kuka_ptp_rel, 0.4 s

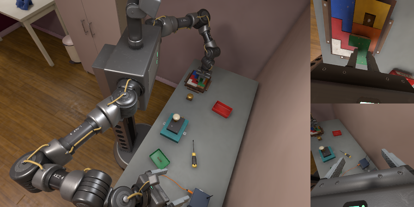R joints 85 123 -64 124 -46 37 -119, 325 -520 507, 71 48 -52, 68 -65 33, 110. L joints 82 50 -122 100 -53 -11 32, 445 385 71, -1 0 -100, 96 -28 0, 26. Torso joints 916. Base. Camera 277 -649 1173, -11 55 -83, 98 22 2

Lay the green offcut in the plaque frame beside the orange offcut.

R: PTP_REL {A1 -0.04, A2 -0.06, A3 -0.10, A4 -0.18, A5 0.01, A6 0.04, A7 -0.14}
L: PTP_REL {A1 -0.64, A2 -0.40, A3 0.03, A4 -0.42, A5 0.39, A6 -0.26, A7 -0.01}
L: GRIP(14.3)
